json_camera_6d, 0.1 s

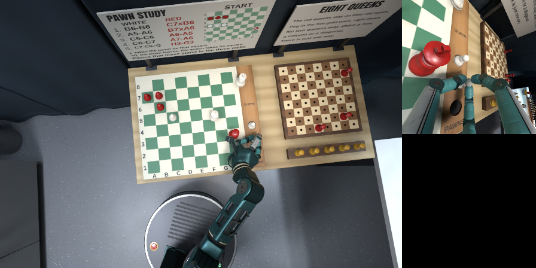R 199 20 978, 49 -57 65, 87 24 -44, 13, tips 0 -14 152, 12 7 152, -14 8 152. Base. Camera 1015, 0 -12 -99
{"arm": {"position": [0.199, 0.020, 0.978], "rotation": [-0.094, -0.782, -0.616, 0.866, 0.241, -0.438], "gripper": 0.013, "thumb": [0.000, -0.014, 0.152], "index": [0.012, 0.007, 0.152], "middle": [-0.014, 0.008, 0.152]}, "base": [0.000, 0.000, 0.000]}

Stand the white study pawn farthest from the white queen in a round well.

{"arm": {"position": [0.199, 0.020, 0.978], "rotation": [-0.093, -0.782, -0.616, 0.866, 0.242, -0.438], "gripper": 0.000, "thumb": [0.000, -0.011, 0.151], "index": [0.011, 0.005, 0.151], "middle": [-0.010, 0.005, 0.151]}, "base": [0.000, 0.000, 0.000]}
